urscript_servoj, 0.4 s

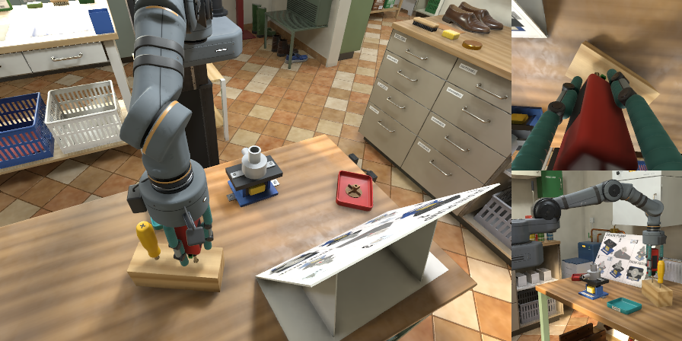R joints -3 24 68 52 -19 71 94, 683 -164 126, 0 1 -100, 71 -70 -1, 47. Torso joints 851. Base. Camera 1006 -186 637, -64 32 -70, 43 90 2
servoj([-0.0521, 0.4117, 1.1781, 0.9093, -0.3352, 1.2476, 1.6423])
rq_move(162)
set_torso([0.851])
set_base([0.000, 0.000, 0.0000])

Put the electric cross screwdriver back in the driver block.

servoj([-0.0499, 0.4078, 1.2061, 0.8963, -0.3299, 1.2304, 1.6500])
rq_move(115)
